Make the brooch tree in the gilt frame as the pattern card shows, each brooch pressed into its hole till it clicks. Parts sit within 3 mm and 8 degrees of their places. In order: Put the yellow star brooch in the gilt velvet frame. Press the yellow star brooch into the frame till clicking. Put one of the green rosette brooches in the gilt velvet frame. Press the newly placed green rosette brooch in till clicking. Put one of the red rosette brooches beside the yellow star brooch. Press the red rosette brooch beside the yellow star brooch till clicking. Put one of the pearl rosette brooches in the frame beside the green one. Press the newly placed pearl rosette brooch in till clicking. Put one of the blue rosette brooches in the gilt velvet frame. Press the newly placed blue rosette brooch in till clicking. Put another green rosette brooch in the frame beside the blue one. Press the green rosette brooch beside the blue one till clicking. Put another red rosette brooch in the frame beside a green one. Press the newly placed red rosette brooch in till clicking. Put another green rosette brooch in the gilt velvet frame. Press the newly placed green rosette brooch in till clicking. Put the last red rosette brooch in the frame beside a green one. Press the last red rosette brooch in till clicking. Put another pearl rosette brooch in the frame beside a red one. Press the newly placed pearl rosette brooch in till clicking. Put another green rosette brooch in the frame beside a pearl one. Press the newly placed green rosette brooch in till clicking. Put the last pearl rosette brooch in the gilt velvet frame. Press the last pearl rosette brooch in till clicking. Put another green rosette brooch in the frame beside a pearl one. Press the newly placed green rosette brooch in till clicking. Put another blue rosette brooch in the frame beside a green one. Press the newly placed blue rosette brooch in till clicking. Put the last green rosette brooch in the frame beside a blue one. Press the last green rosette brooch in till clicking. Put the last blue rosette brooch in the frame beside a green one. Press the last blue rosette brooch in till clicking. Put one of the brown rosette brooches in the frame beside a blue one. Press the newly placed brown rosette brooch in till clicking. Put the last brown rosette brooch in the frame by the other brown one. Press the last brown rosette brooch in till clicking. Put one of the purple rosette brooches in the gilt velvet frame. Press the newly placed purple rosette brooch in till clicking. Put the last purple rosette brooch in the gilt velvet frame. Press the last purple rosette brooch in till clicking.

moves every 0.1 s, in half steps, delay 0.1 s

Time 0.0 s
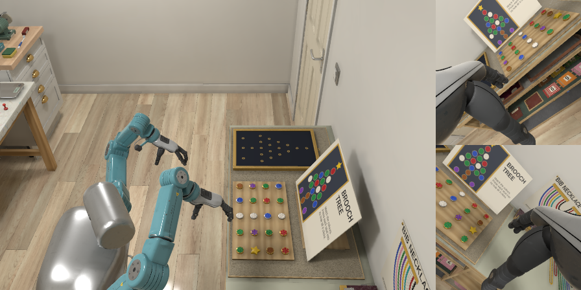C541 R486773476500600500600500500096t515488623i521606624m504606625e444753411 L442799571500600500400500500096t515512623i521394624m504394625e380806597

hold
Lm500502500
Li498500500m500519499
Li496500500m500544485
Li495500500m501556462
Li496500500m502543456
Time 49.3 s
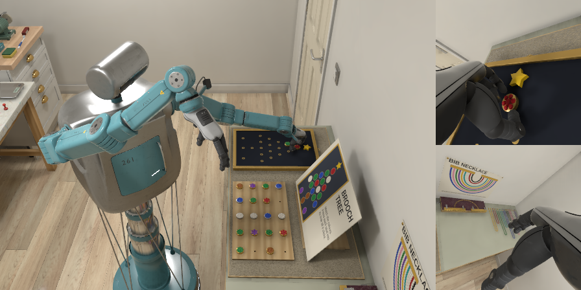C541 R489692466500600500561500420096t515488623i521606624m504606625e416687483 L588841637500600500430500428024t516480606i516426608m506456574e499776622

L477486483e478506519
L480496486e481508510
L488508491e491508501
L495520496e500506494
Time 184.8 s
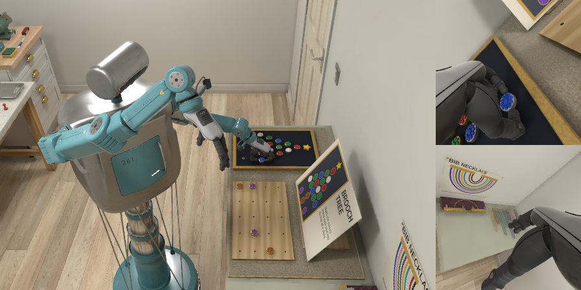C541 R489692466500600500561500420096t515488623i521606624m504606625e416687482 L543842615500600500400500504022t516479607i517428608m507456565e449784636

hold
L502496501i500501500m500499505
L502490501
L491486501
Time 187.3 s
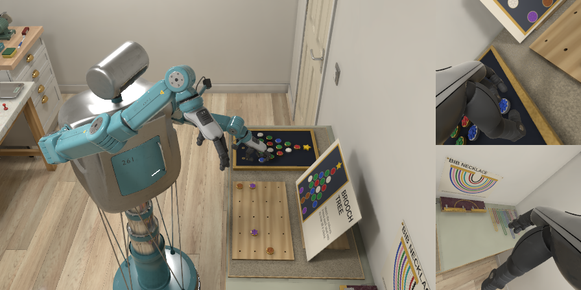C541 R489692466500600500561500420096t515488623i521606624m504606625e416687483 L537835606500600500400500509026t517480607i515422612m507456574e445783636

L503498390500514500500
L502498392500514500500
L502498392500516500500
L502500392497516501500
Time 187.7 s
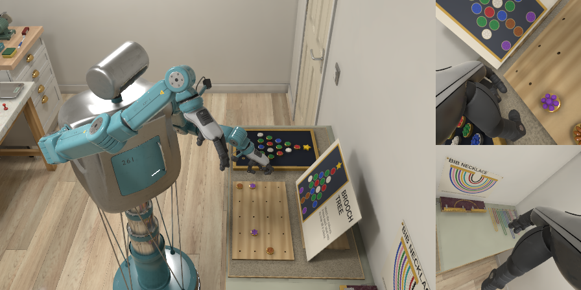C541 R489692466500600500561500420096t515488623i521606624m504606625e416687483 L538834583500600500402500520024t517480607i516426608m507456574e451790627

L502500392497514501500
L502500392500514500500
L502500392500514500500
L502500392500514500500
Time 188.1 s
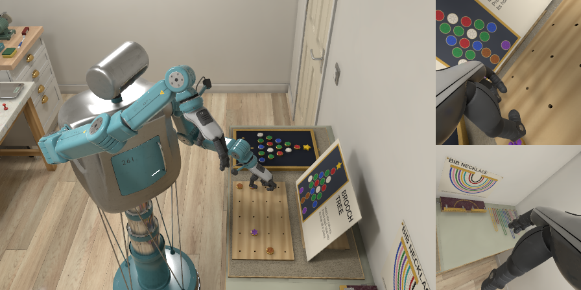C541 R489692466500600500561500420096t515488623i521606624m504606625e416687483 L538834559500600500405500531024t517480607i516426608m507456574e459796616

L502500392500516500500
L502500392498516499500
L502498392498514499500
L502498392500514500500
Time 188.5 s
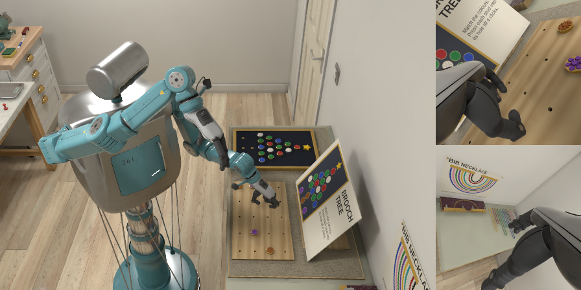C541 R489692466500600500561500420096t515488623i521606624m504606625e416687483 L539834536500600500409500541024t517480607i516426608m507456574e468799601

L500500391500516500500e545494436
L502500392498516499500e551488442
L503500394498514499500e544486433
L501502394497514501500e541480430
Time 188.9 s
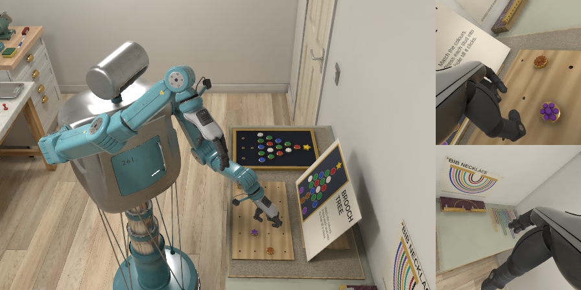C541 R489693466500600500561500420096t515488623i521606624m504606625e416687483 L539834512500600500414500551024t517480607i516426608m507456574e477798586

L501508394497514501500e542474433
L501518411500512500500e531476441
L501526441500510500500e518482458
L499524468498506499500e511490481
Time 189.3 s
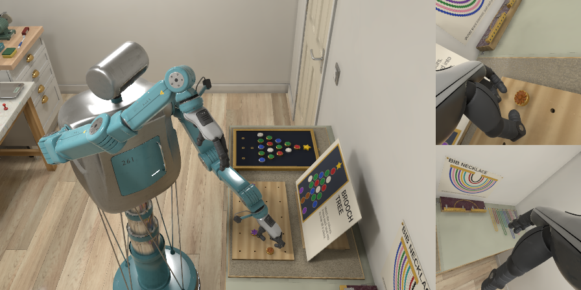C541 R489693465500600500561500420096t515488623i521606624m504606625e416687483 L540837492500600501419499559024t517480607i516426608m507456574e485793571

L500512487
hold
hold
hold
L499518502t500497500i501505500
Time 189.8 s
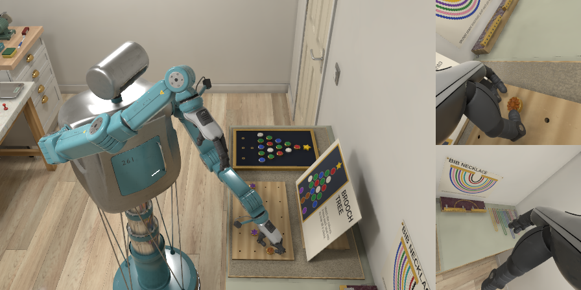C541 R489692466500600500561500420096t515488623i521606624m504606625e416687483 L540839489500600500420500560024t517480607i516426608m507456574e487792569

L501534503
L499532502i501505500
L500516500t500498500i500505500
L500506500t500497500i500505500
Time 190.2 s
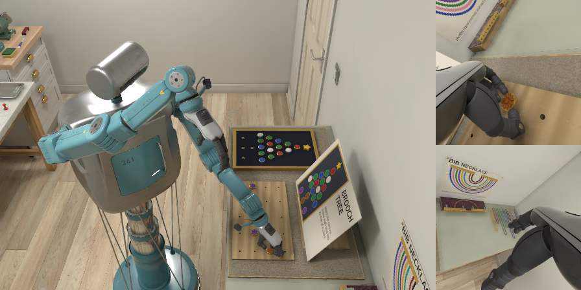C541 R489692466500600500561500420096t515488623i521606624m504606625e416687483 L540844489500600500420500560019t517477607i517431608m507456574e486792568

Li500505500
Lt501496500i500501500
Lt500499499i500501499
Lt500497499i500503499m500500498
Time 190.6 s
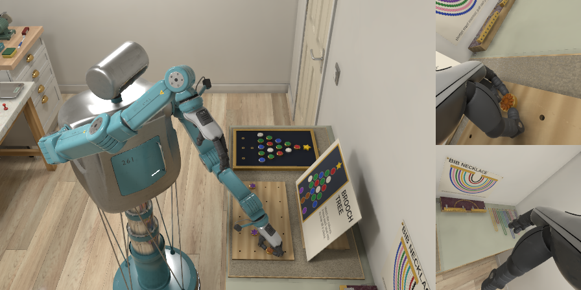C541 R489692466500600500561500420096t515488623i521606624m504606625e416687483 L540844489501600500420501560016t517476606i517434607m507456574e486792568

Lt501496498i501506498m500500497
hold
L499498502t500495498i501507498m500500497
L499488502m500500497
L500476500m500500497
